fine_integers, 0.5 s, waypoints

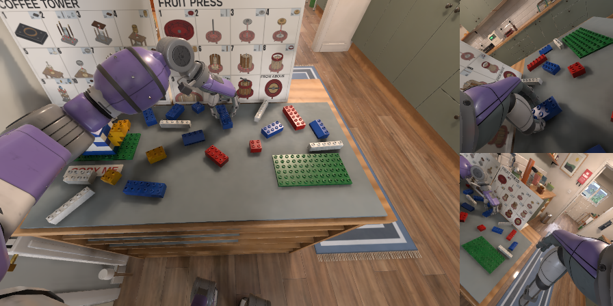R 450 -316 305, 0 0 -100, 88 48 0, 96, tips 15 -12 123, 23 106 124, 6 106 125, -10 40 66. L 570 152 38, 0 0 -100, -54 84 0, 27, tips 15 -26 124, 24 -68 125, 6 -68 125, -10 -40 61. Base. Head 15 55. Camera 159 19 434, 55 15 -82, 26 -96 0
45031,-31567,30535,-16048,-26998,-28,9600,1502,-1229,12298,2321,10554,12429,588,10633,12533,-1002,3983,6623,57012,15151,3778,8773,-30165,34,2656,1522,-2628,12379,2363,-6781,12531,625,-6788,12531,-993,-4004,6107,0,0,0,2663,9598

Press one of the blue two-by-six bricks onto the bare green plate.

45024,-31573,30536,-16061,-27007,-49,9600,1492,-1200,12307,2311,10565,12424,595,10633,12532,-1004,3983,6613,54001,7248,6634,14274,-27989,-1,1187,1629,-4272,11926,2270,-5967,12336,600,-5981,12235,-992,-4105,5671,-17,21,1,2659,9598
